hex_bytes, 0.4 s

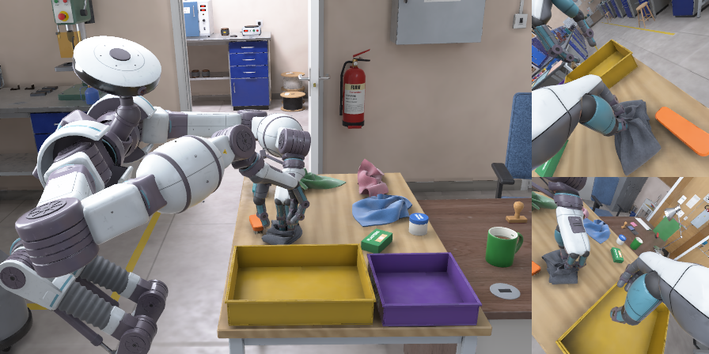R 14 593 1206, 0 100 0, 95 0 32, 50, tips 21 23 153, 30 93 154, 6 94 154. L 36 712 1399, 0 100 1, 12 -1 99, 0, tips 22 -46 154, 30 -66 156, 5 -60 155. Base. Camera 757, -1 37 93, 100 3 0

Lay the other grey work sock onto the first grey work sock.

80080080080080080093B80080080080080080080080080080B7FF7B27BA7FD81CFFF800800800800800800800800800800800800
